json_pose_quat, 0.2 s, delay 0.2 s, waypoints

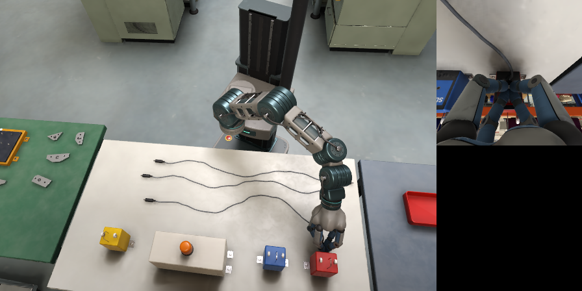R 514 556 68, 54 26 -80, 21 88 43, 4, tips 0 -16 154, 14 0 154, 0 8 157, -8 0 157. Base. Camera 849 421 1100, -42 -31 -85, -50 86 -7
{"arm": {"position": [0.514, 0.556, 0.068], "rotation": [0.259, 0.163, 0.934, 0.186], "gripper": 0.004, "thumb": [0.000, -0.016, 0.154], "index": [0.014, 0.000, 0.154], "middle": [0.000, 0.008, 0.157], "ring": [-0.008, 0.000, 0.157]}, "base": [0.000, 0.000, 0.000]}

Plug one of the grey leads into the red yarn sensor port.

{"arm": {"position": [0.525, 0.557, 0.069], "rotation": [0.273, 0.161, 0.928, 0.195], "gripper": 0.000, "thumb": [0.000, 0.012, 0.134], "index": [-0.027, 0.000, 0.117], "middle": [0.000, -0.038, 0.109], "ring": [0.038, 0.000, 0.110]}, "base": [0.000, 0.000, 0.001]}
